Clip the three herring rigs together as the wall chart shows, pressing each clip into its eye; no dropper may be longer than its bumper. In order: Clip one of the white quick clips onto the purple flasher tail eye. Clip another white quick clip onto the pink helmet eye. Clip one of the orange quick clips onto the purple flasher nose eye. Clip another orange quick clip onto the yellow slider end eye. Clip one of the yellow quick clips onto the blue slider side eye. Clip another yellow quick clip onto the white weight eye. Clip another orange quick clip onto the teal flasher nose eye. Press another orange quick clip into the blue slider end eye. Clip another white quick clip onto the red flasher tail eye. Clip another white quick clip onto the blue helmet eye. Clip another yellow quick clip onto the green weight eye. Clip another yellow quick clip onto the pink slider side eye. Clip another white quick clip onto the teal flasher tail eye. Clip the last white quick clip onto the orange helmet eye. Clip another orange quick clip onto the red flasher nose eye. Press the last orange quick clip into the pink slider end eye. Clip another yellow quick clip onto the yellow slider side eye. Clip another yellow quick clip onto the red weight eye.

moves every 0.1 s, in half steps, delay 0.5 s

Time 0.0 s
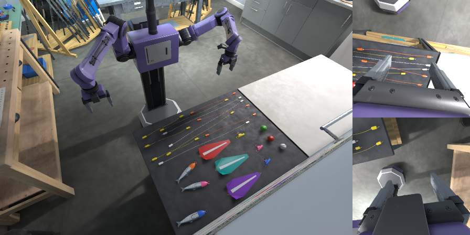C554 R405672386500600500410500457094e426606467 L586683475500600500590500543094e585631558

hold
B504500497
B514500490
B529499479
R500504492 B543499470
L500506486 B553498463
B560498458
R498502500 B563497455
R496500502 B563498456
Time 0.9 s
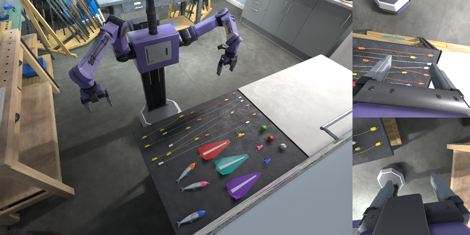C554 R403671385500600499409500459094e426606465 L586683470500600499591500541094e586631555

B558498459
B550498465
B538499472
B524499484
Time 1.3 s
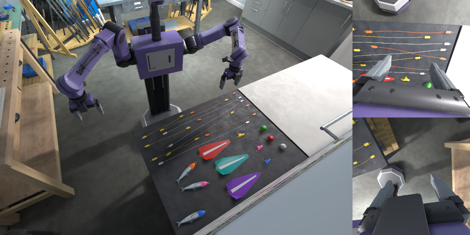C554 R394672370500600500405500469094e426606450 L585684434500600500595500531094e594631523

R502494508 L502494510 B510500493
B503500491
B502500479
R498500502 B505500463
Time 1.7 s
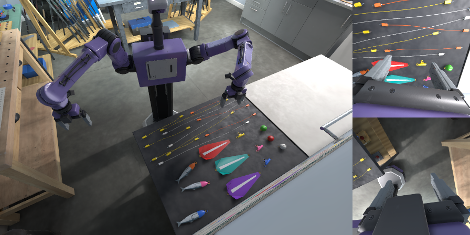C554 R383672357500600500402500480094e423606432 L580684399500600501598500520094e599631485

L494502494 B507499449
B509499438
R496502502 L494500498 B510499430
R498498506 B511499425
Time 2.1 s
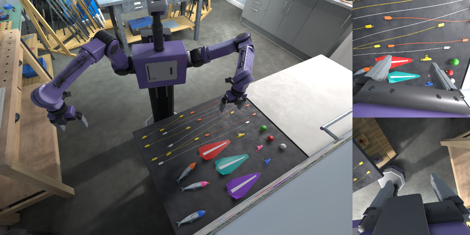C554 R380671357500600500401500483094e422606428 L578683392500600500599500517094e600631474

B511499423
B511499423
L498500498 B510499427
B509499434
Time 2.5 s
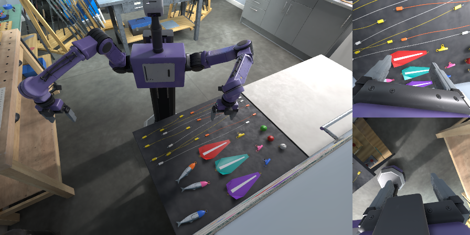C554 R359672369500600500400500499094e414606433 L561684374500600500600500502094e596631455

B508499444
L504498502 B507499455
R502498498 B505499468
B502499483
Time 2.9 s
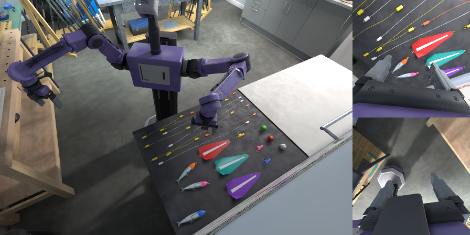C554 R335672394500600500402500521094e402606443 L532684354500600500598500479094e584631424

R504498496 L506500502
R504498498
hold
hold
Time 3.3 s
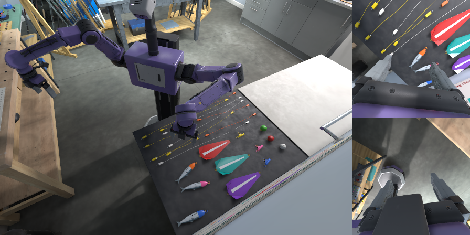C554 R321672413500600500406500535094e394606453 L510683343500600500594500465094e571631403

hold
hold
hold
B500500500
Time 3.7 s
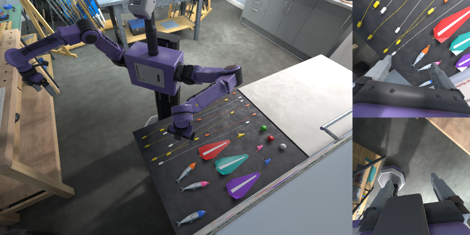C554 R320672415500600500407500537094e393606454 L508683343500600500593500463094e569631400

hold
L492502502502498504500
L482504506504496510500
L468506511506492516500
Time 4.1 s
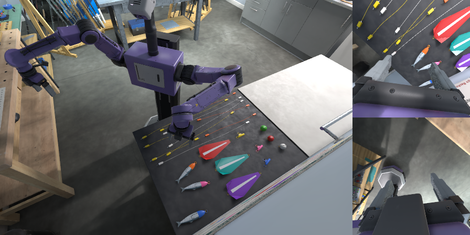C554 R319672415500600500407500537094e393606454 L508683343500600500593500463094e569631400

L454508517509488524500
L437508522513484532500
L421504526517480542500
L407500528521476549500
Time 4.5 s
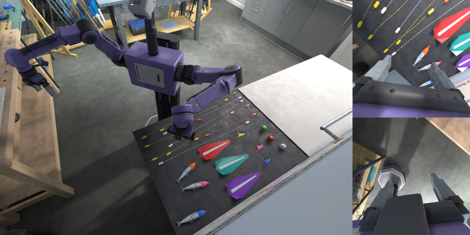C554 R320672415500600500407500537094e393606454 L507684343499600500593501463094e569631400

L397492529525470557500
L389480527528464563500
L383466523534458567500
L382450517540452573500e516540492
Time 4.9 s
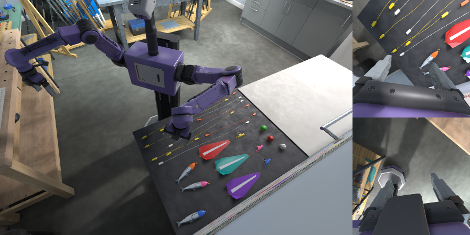C554 R320672415500600500407500537094e393606454 L500685345486599505594515470094e569632400

L386434507546446575500e518544492
L394418491552440579500e520548495
L409404472560434582500e522546499
L427396452566428582500e522546501
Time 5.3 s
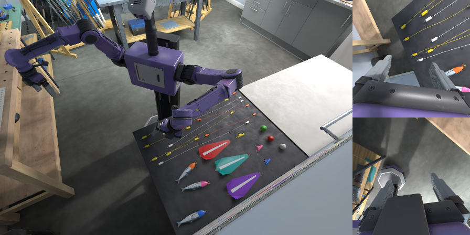C554 R320672415500600500407500537094e393606454 L484684349457589512589545489094e570635399

L450394431572424582500e524548505
L478400407578420580500e524548507
L509414386586416580500e526548511
L539436369592412576500e526548513
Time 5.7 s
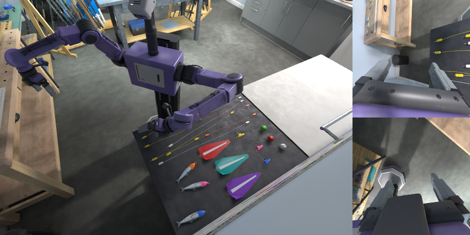C554 R320672415500600500407500537094e393606454 L466674350422562513563573526094e572641398

L570464358596408574500
L598498354600406571500
L624534361604406567500
L643572376609404561500
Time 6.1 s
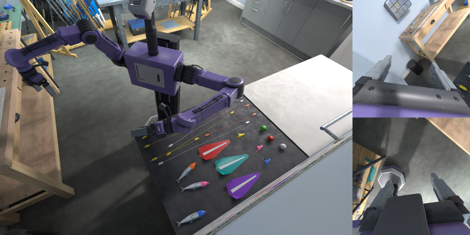C554 R320672415500600500407500537094e393606454 L458658340403522493511571570094e575647398

L657606400613406557500
L664638430615406553500
L665662466615406547500e527532531
L668678500615408541500e527532537
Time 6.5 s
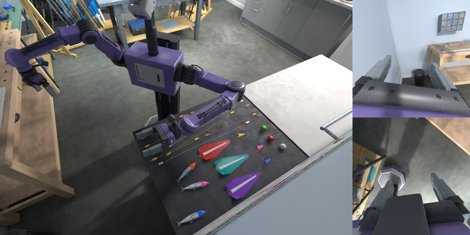C554 R320672415500600500407500537094e393606454 L468652319413498451452521585094e579655400

L679684535609408533500
L706678563599404523500
Re500498500 L746662588588400510500e542530583
L787640611574396496500e545526605
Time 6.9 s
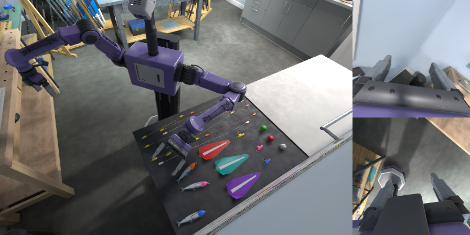C554 R320672415500600500407500537094e393606454 L491668303445516418421459545094e583660404

L817616640566394486500e545516625
L822590668561394480500e539510637
L799564694555398479500e529498639
L765542711551402479500
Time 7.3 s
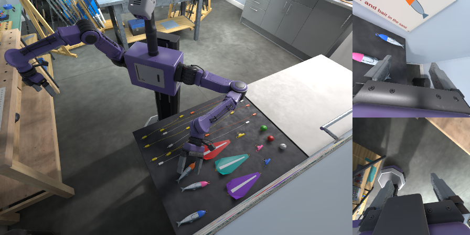C554 R319672415500600500407500537094e393606454 L520695307480556420426438475094e588666411

L727522720546406481500
L689502717540412483500
L655488710536418485500
L623478697530424487500e488470594
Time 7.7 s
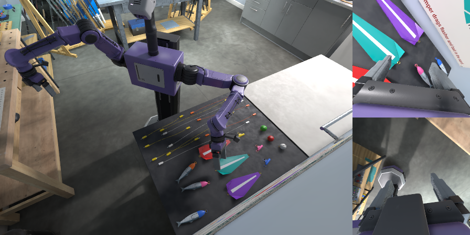C554 R320672415500600500407500537094e393606454 L567713328522580445452459422094e595670429

L596472678526432489500e484468582
L572470658522440491500e484472570
Re500500500 L553470633518448492500e485472558
L539472609514456492500e485472548
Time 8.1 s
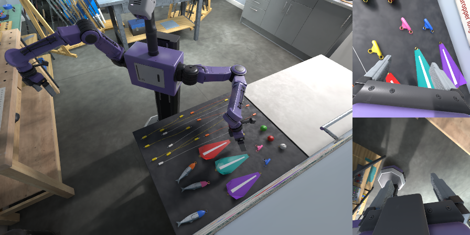C554 R320672415500600500407500537094e393606454 L601717361547586482494483402094e597668450

L528478585510466494500e487480536
L518482560508476496500
L509488538506484496500
hold
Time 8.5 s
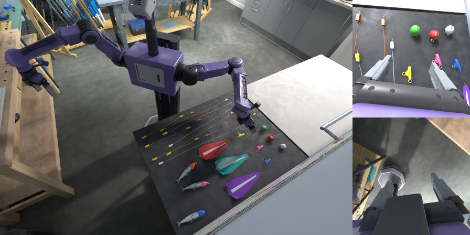C554 R320672415500600500407500537094e393606454 L616713388553584512528495404094e595664464

L502498508
hold
hold
L500516500500500500460
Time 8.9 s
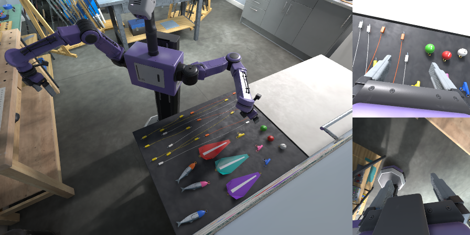C554 R320672415500600500407500537094e393606454 L621709401552582525545499411094e592661471

L500534500500500500460
L500564500500500502460
L502582500500500502479
L500580500
L500564502
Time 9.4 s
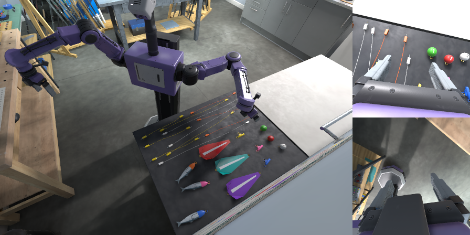C554 R320672415500600500407500537094e393606454 L621709403552581528547500412094e592659471

L498538500
hold
hold
L500502500
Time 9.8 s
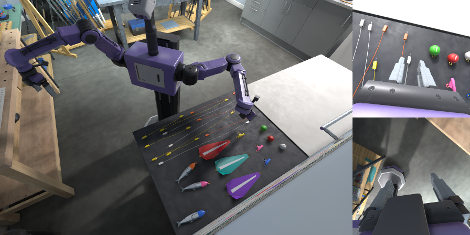C554 R320672415500600500407500537094e393606454 L621717403552581528548500412034e593663471

hold
hold
L502500502500500500489
L506504504
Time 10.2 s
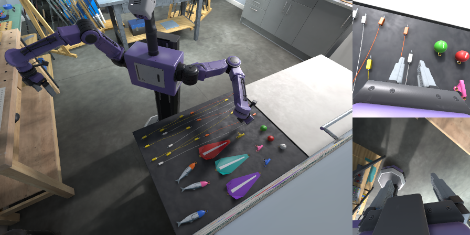C554 R320672415500600500407500537094e393606454 L621725403551581528548500412034e593667470

L508506506500502500500
L510508506
L512508508
L512508508
L512508508500502498500
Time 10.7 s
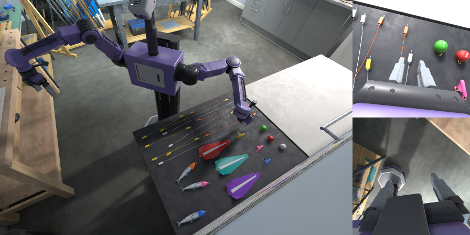C554 R320672415500600500407500537094e393606454 L621725403551581528547500412032e593667470

L512508506
L512508506
L512508506
L512508506500502500500
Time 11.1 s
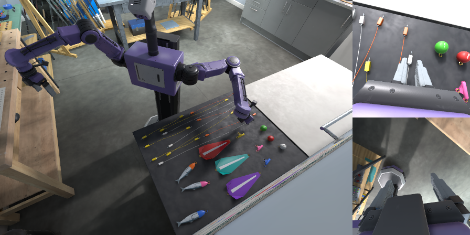C554 R320672415500600500407500537094e393606454 L623726404551581528547501412023e592668471

L512508508
L512508508
L512508508498502500500
L512508506
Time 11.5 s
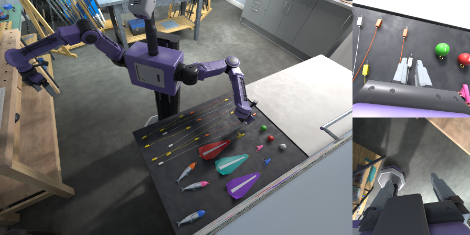C554 R320672415500600500407500537094e393606454 L624727405552581527546500411023e592668472

L510508506
L510508506
L510508506500502500500
L510510506
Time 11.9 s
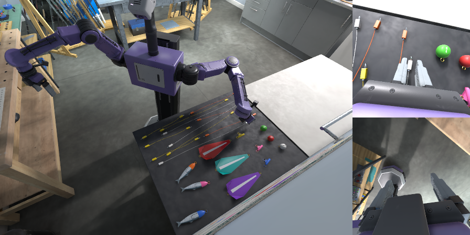C554 R320672415500600500407500537094e393606454 L626728406552581527545500411023e591669473

L508512504
L504514502
L502514502
L500516500
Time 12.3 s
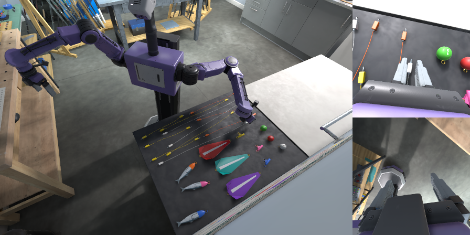C554 R320672415500600500407500537094e393606454 L628730407553581526545500411023e591670475

L500516500
L500516500
L500516500
L500516500
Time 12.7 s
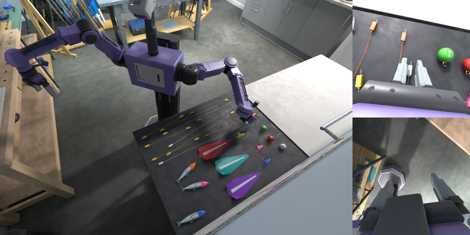C554 R320672415500600500407500537094e393606454 L629732408553581526544500410023e591671475

L500514500
L500500500
hold
hold
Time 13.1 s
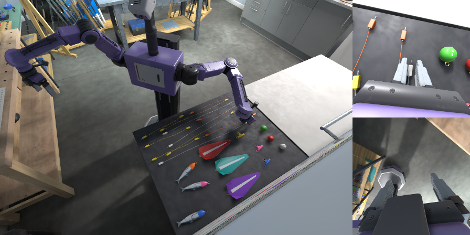C554 R320672415500600500407500537094e393606454 L629734408553581526544500410023e591672475

hold
hold
hold
L502496500
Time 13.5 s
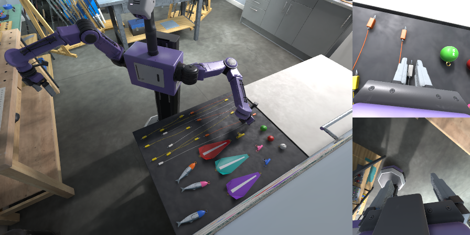C554 R319672415500600500407500537094e393606454 L629735408553581526544499410022e591673475

L504492502
hold
L504494502500500500477
hold
hold
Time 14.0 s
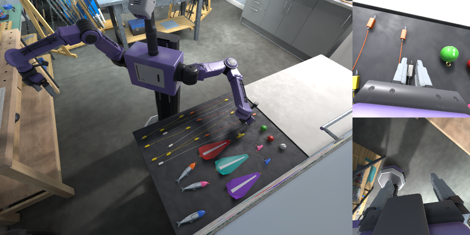C554 R320672415500600500407500537094e393606454 L629735408553581526544500410023e591673475

hold
L500498500
L500484500
L498462498
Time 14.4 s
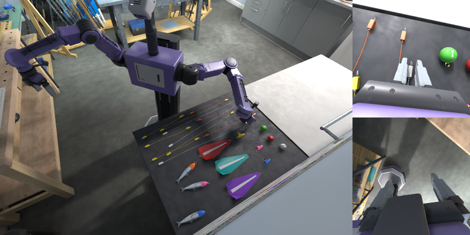C554 R320672415500600500407500537094e393606454 L630734408553581526544500410011e590672475

L490426486500506500500
L481398468500512500500
L464388437500518498500
L448394411502520498500
L435414386502522500500
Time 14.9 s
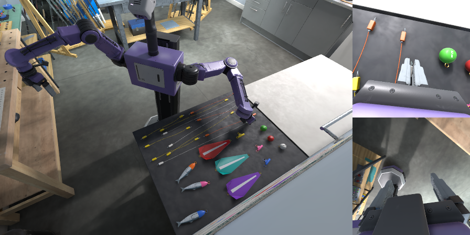C554 R320672415500600500407500537094e393606454 L630734408553581526544500410011e590672475

L427434370502524500500
L421454362500524500500
L420466358500524500500
L418476356498524500500
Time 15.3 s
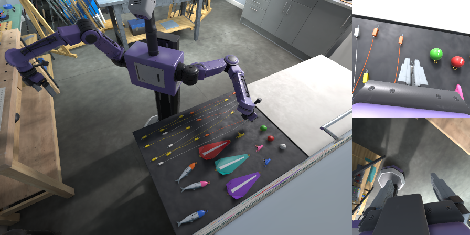C554 R320672415500600500407500537094e393606454 L628720404554581523540499408011e591667475

L416482354498524500500
L416488354498524500500
L416494354500524500500
L416498354500524500500
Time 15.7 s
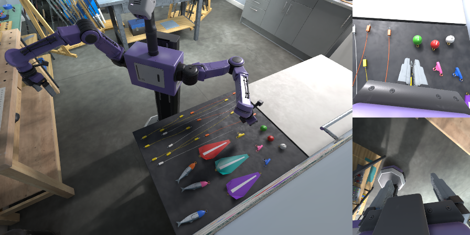C554 R320672415500600500407500537094e393606454 L618708385557581517528500404011e595661460

L416500354500524500500
L416502354498526500500
L416504354498526500500
L418508354498526500500
